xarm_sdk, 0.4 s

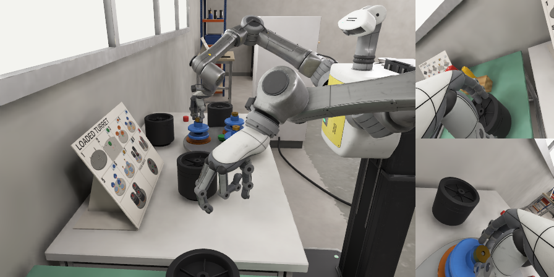R 634 -203 149, 0 0 -100, 53 -85 0, 34, tips 14 25 134, 26 75 136, 7 75 136, -11 44 71. L 502 550 235, 0 0 -100, -84 -54 0, 71, tips 12 -8 134, 26 -94 135, 7 -94 136, -11 -44 71. Base. Camera 503 1058 568, 6 -92 -38, -100 -7 0
right.set_servo_cartesian([634.1, -202.8, 149.4, 179.9, -0.1, 31.7])
right.set_gripper_position(277)
right.move_thumb(14.5, 25.5, 133.7)
right.move_index(26.0, 75.5, 135.6)
right.move_middle(6.8, 75.5, 135.6)
right.move_ring(-10.7, 43.6, 71.4)
left.set_servo_cartesian([502.2, 549.9, 234.5, -180.0, 0.1, -57.2])
left.set_gripper_position(579)
left.move_thumb(11.5, -7.5, 133.9)
left.move_index(26.0, -94.3, 135.1)
left.move_middle(6.9, -94.3, 135.6)
left.move_ring(-10.7, -43.9, 70.8)
base.move(0.0, 0.0, 0.0)

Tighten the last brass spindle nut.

right.set_servo_cartesian([634.1, -201.9, 149.7, 179.8, 0.0, 31.7])
right.set_gripper_position(92)
right.move_thumb(16.0, 34.4, 134.8)
right.move_index(26.0, 68.3, 135.6)
right.move_middle(6.8, 68.1, 135.6)
right.move_ring(-10.6, 43.6, 71.5)
left.set_servo_cartesian([501.9, 550.0, 234.6, -180.0, 0.1, -57.2])
left.set_gripper_position(581)
left.move_thumb(11.4, -7.6, 133.8)
left.move_index(26.0, -94.5, 135.1)
left.move_middle(6.9, -94.4, 135.5)
left.move_ring(-10.7, -44.0, 70.2)
